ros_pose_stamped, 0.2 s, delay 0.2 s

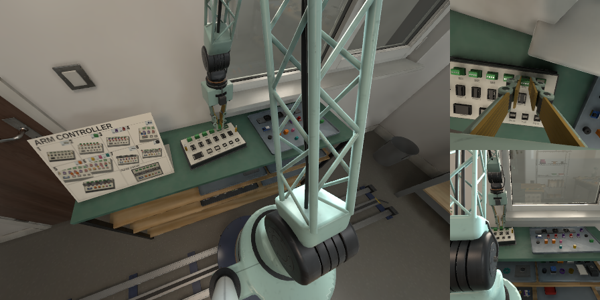R 624 34 904, 0 0 -100, 15 -99 0, 21. Base. Camera 49 187 1495, 55 -18 -82, -31 -95 0
pose: {position: {x: 0.6237, y: 0.0335, z: 0.9045}, orientation: {x: 0.997, y: 0.073, z: 0.000, w: 0.001}}
gripper: {position: 0.0206}
base: {forward: 0.0000, left: 0.0000, turn_left: 0.000}

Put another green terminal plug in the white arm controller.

pose: {position: {x: 0.6236, y: 0.0341, z: 0.9013}, orientation: {x: 0.997, y: 0.074, z: -0.001, w: 0.002}}
gripper: {position: 0.0109}
base: {forward: 0.0000, left: -0.0001, turn_left: 0.000}
